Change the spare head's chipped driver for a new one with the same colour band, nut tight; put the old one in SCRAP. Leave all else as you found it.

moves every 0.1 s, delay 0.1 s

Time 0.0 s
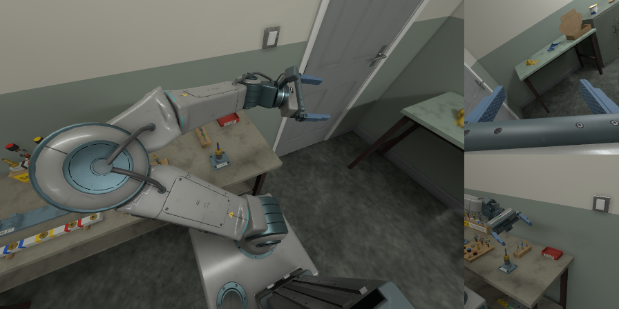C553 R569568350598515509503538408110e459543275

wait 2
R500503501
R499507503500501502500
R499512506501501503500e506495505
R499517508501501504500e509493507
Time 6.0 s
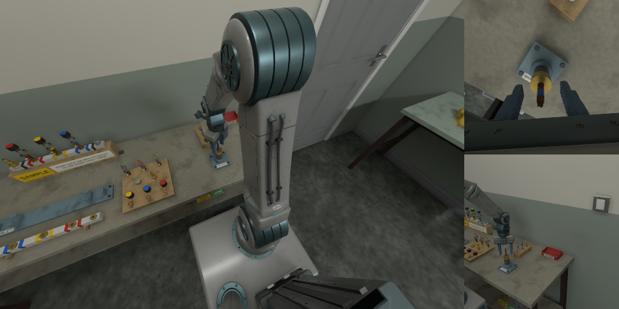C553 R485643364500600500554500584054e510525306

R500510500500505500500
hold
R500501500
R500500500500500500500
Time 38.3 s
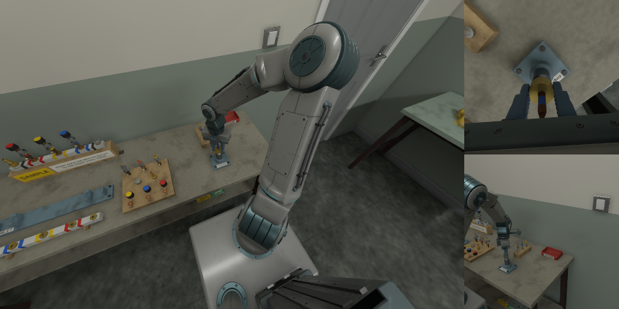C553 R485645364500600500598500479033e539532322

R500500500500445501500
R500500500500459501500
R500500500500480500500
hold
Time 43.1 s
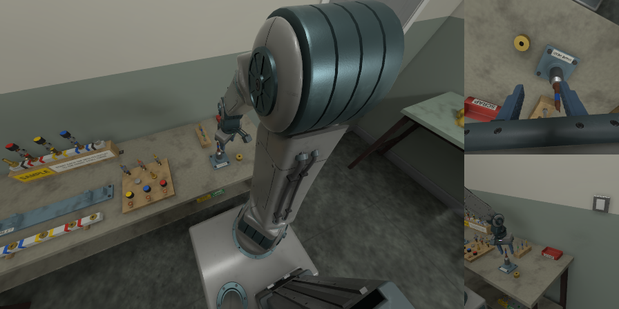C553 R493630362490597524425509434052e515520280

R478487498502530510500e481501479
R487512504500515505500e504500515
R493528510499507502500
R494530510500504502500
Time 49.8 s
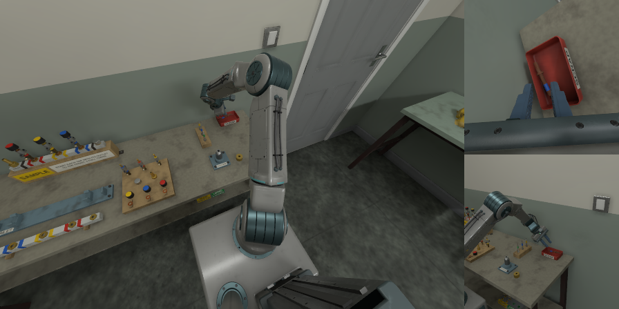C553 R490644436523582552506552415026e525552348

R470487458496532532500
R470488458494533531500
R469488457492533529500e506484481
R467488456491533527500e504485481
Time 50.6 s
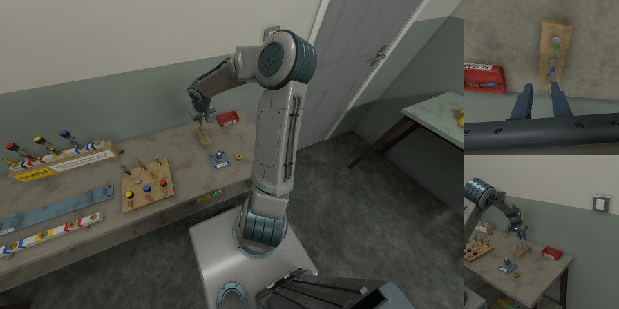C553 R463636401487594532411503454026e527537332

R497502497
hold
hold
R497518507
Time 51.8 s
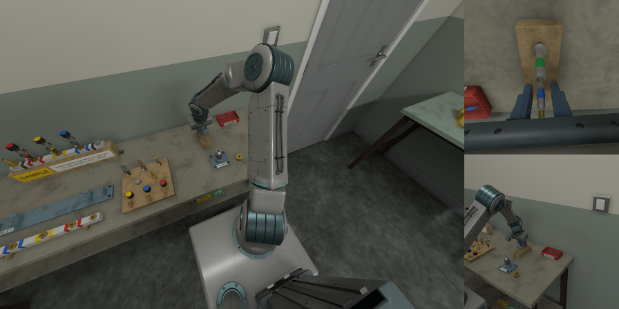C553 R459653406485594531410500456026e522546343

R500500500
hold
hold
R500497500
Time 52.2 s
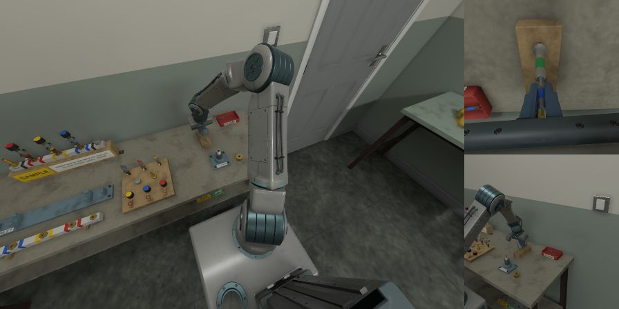C553 R459653406485594531410500456009e522546343

R500484500
R500468500
R501455499
R503450496500501500500
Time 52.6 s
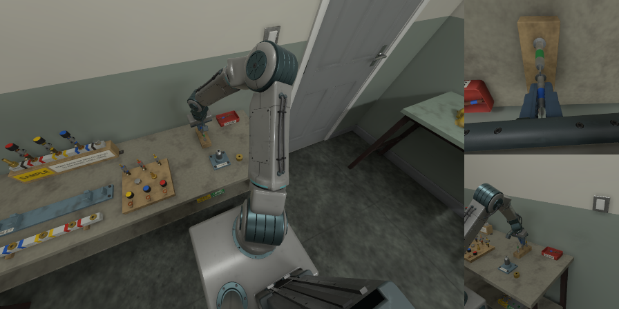C553 R459644405485594531410500456009e524542338

R510449486e515477469
R518453474500502500500e517473459
R527467461
R531483452499502500500
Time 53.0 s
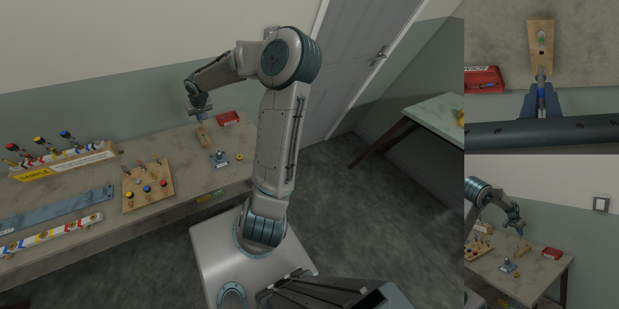C553 R464624398486594532409500458009e530531321

R534494448499502501500
R534500449499502501500e487476428
R531509454e470482433
R525518461500502500500e455490443
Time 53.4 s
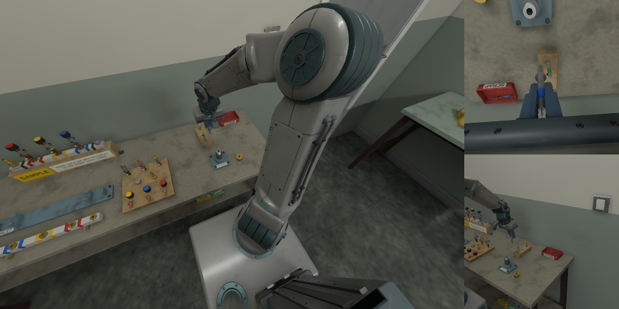C553 R477622377486594531408500460009e525521293

R518522474
R510522487500501499500
R504517496
R501511500
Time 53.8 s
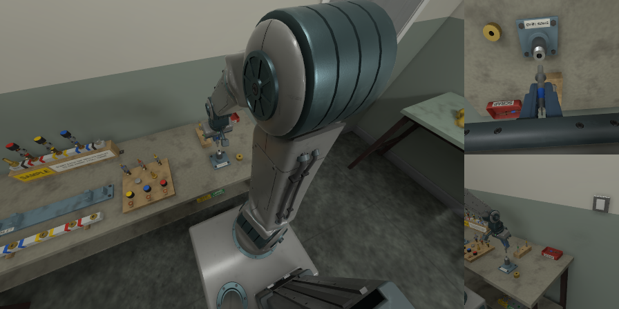C553 R484631367487594531408501461009e521520289

R499505499
hold
hold
hold
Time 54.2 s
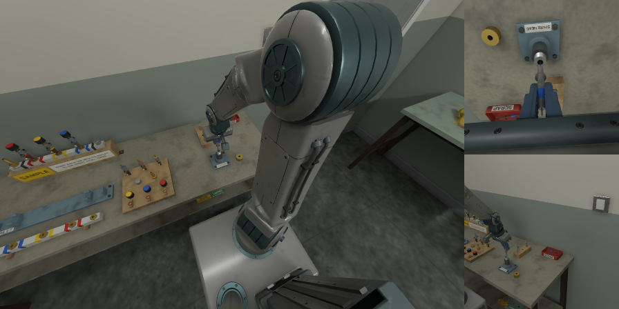C553 R484633367487594531408500461009e523520290

hold
R500501499
R500502498
R501504498
R501505499
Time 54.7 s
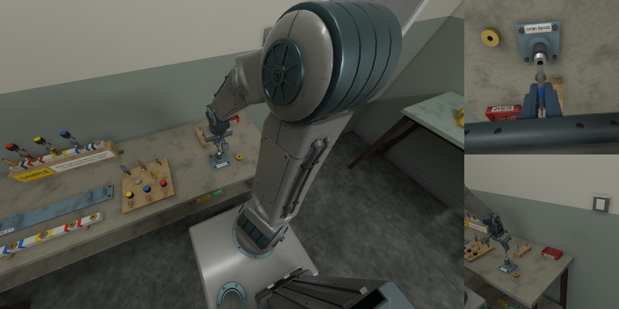C553 R484634367487594531408500461009e523520291

R500505499
R499505500
R500505500
R500505500
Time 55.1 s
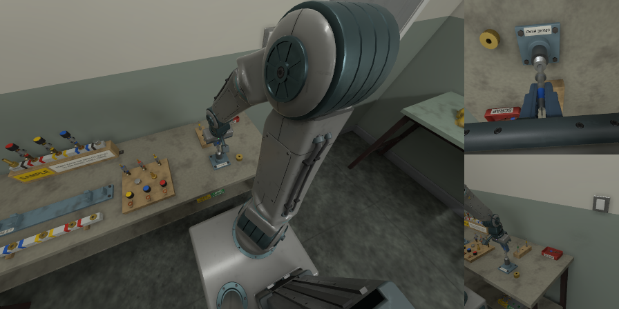C553 R484636366487594532408500461009e524521293

R500505500
R500505500
R500505500
R500505500
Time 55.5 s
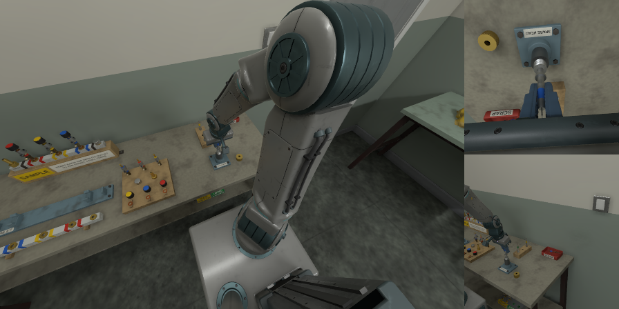C553 R484638366487594531408500461009e525521295

R500506500
R501506500
R501505499
R500505499
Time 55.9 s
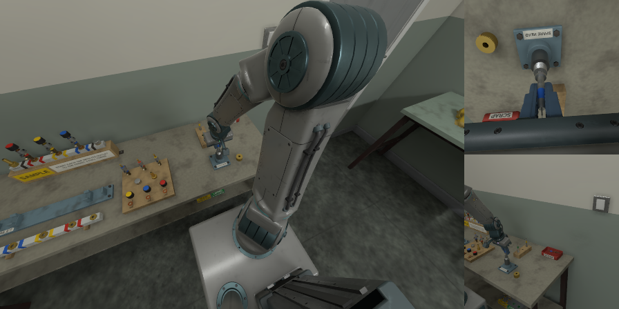C553 R484640366487594531408500461009e525522298

hold
hold
R500500500
hold
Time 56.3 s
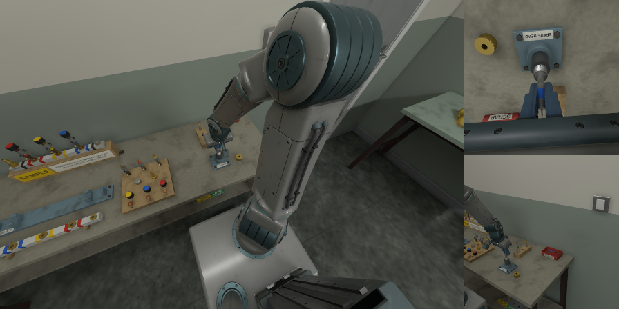C553 R484642366487594532408500461009e525522299

R500500500499500500540
R500500500500500500540
R500500500500500500523
hold
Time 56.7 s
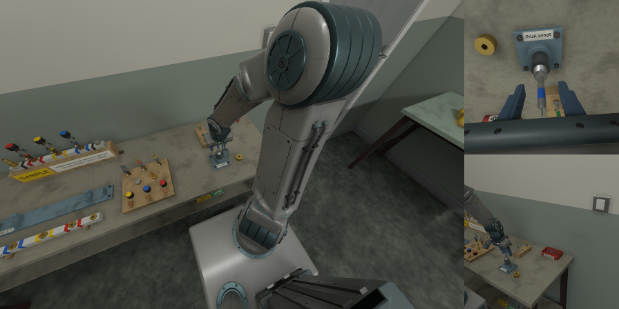C553 R484642366487594531408500461052e525522299

hold
R502492498
R503482495
R504476492e476493457
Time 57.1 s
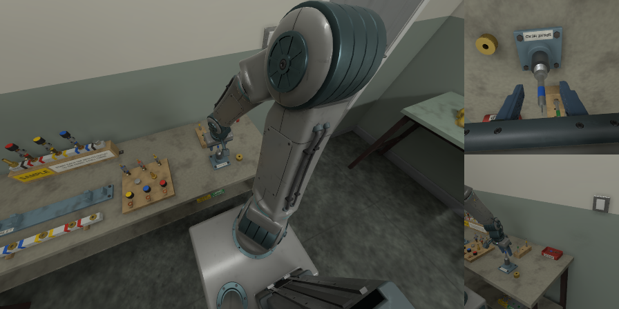C553 R484638365487594531408500461052e525521294

R506475491500498499500e460495449
R507472492500494498500e458499449
R509472492500490497500
R516486497499479494500
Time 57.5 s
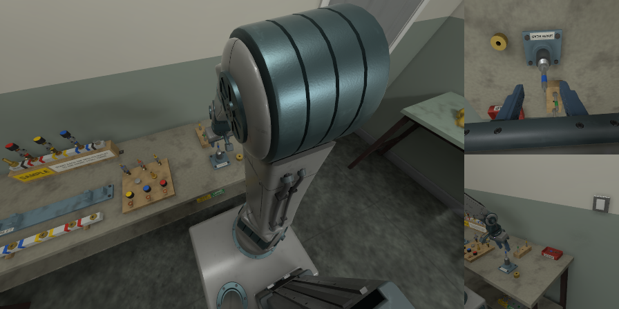C553 R488627362488595530411503454052e510520274

R523504503497467489500
R526515508496460487500
R523517507496458487500
R520517505496457488500
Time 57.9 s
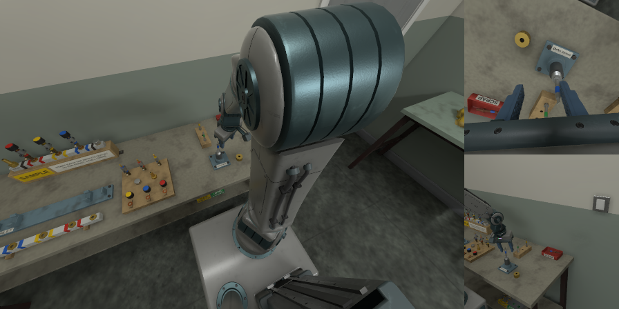C553 R497631363491598520448512416052e518520284

R519518505495457490500
R519518507495458491500
R519519506495458492500e530509535
R518521505494459494500e532512537
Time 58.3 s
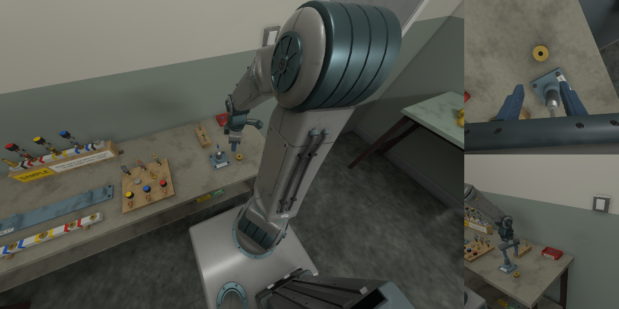C553 R505639366496600508508509401052e530522299

R518524505494461495500
R512526504495471497500
R505525501497483498500
R502516500499492499500
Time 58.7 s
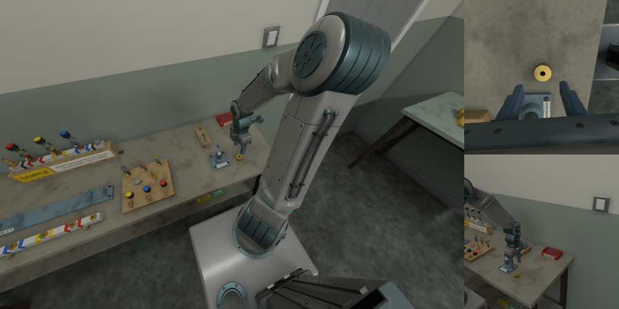C553 R510648368499600500547501412052e538527310

R501506499
hold
hold
R500516500
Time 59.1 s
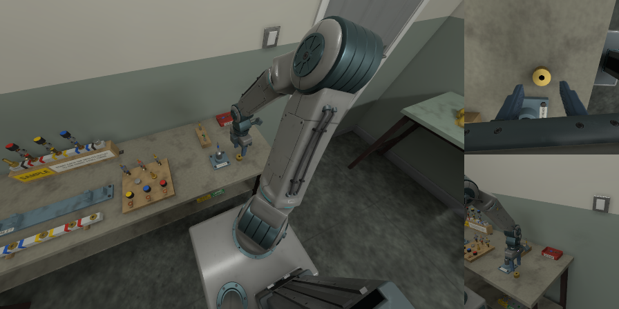C553 R511651368500600500551500414052e540529314

R500532500
R500537500
R500530499
R500518499
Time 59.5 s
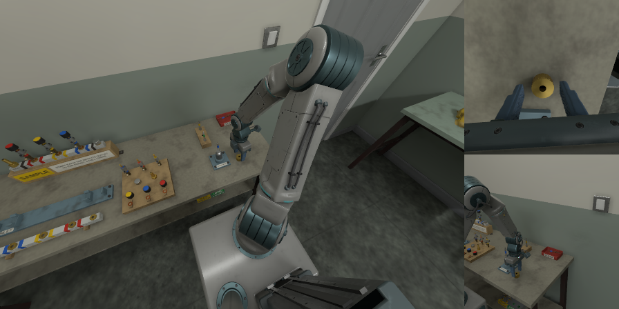C553 R511662368500600500551500414052e540533323

hold
hold
hold
hold
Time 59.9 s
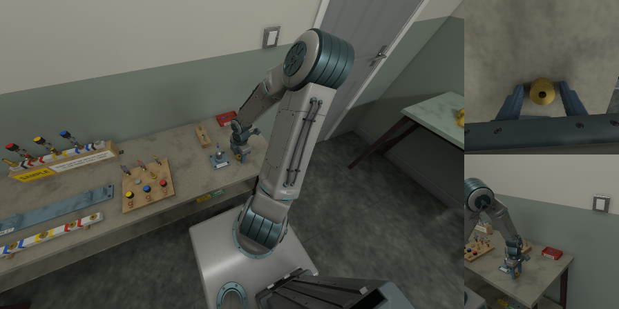C553 R511665368500600500551500414052e540535327

R500500500500500500460
R500500499500500500460
R500500500500500500467
hold
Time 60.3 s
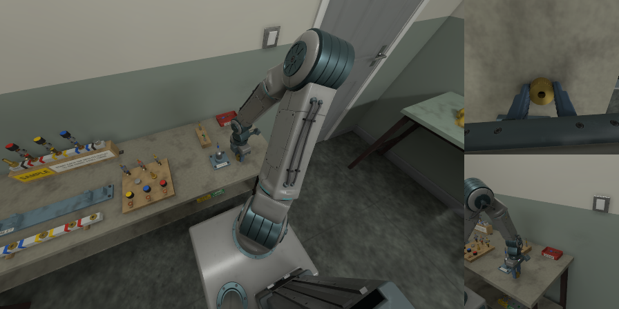C553 R511666368500600500551500414033e540535326

R500497500
R500483500500496500500
R499467500500490500500
R497456500500477501500
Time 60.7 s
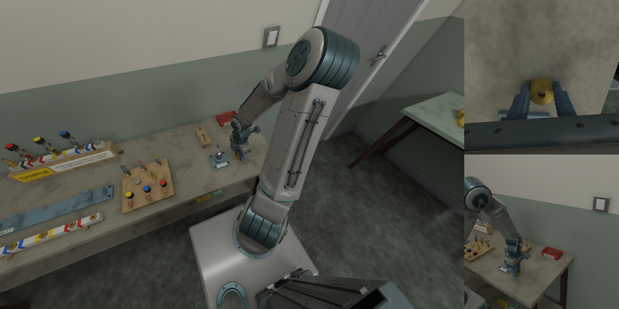C553 R511661367500600500554500416033e540534324

R495453500500464501500
R492455500500458501500
R487459499500457501500
R482464498499456501500e507497485
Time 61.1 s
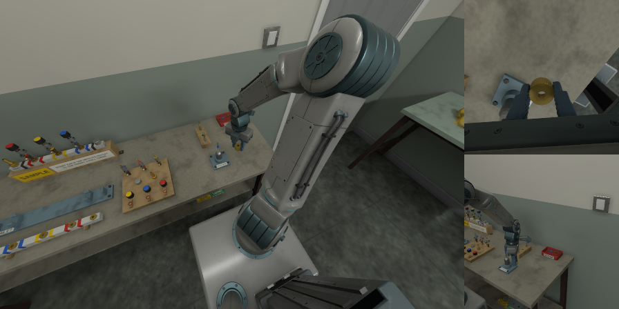C553 R508642367500600500588500453033e542528311

R479467497500456501500e509500491
R475470497500456501500
R470472496500457500500
R465475495500459500500e512509515
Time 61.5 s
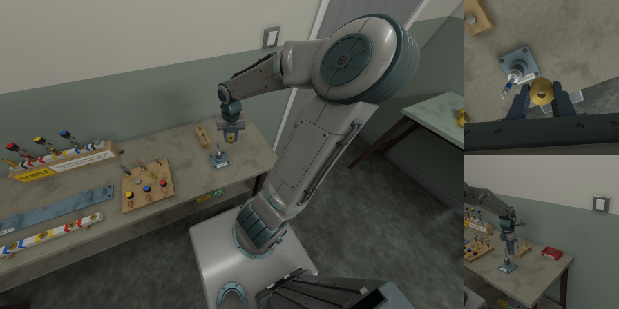C553 R497627366500600500598500522033e546527306

R464480494499462501500e522519530
R473494496499473501500e522523535
R485508499500485501500e511517527
R493511499500494500500e502508514
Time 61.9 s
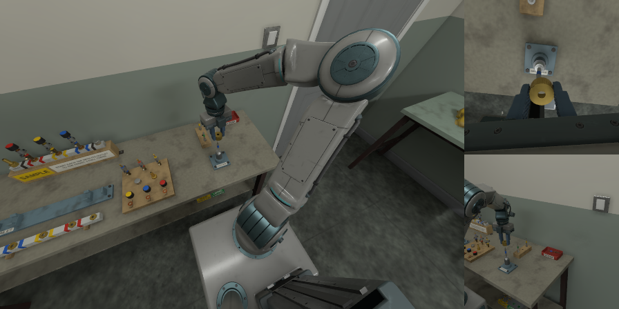C553 R485623364500600500581500558033e553535317

R498507498
hold
R500501500
hold
